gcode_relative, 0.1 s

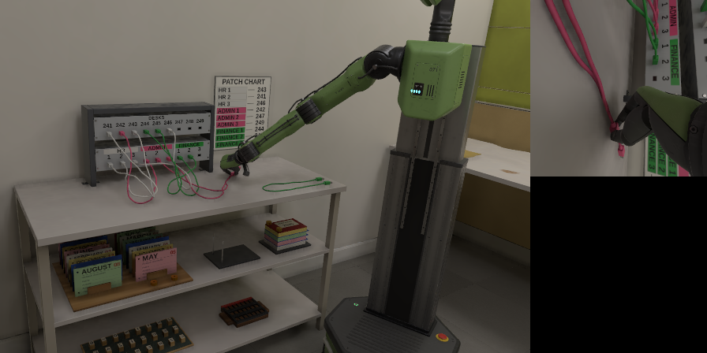R 99 -759 766, -70 -27 -66, 36 -93 0, 3, tips 14 33 125, 16 58 126, 6 44 72, -10 40 64. Base. Camera 1633 370 1352, -81 -51 -30, -55 83 7

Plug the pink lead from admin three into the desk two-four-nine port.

G91 G1 X0.0 Y0.0 Z0.0 A0.0 B0.0 C0.0 S0.0
M100 (middle) 0.0 0.1 -1.8
M100 (ring) 0.0 0.1 -1.8
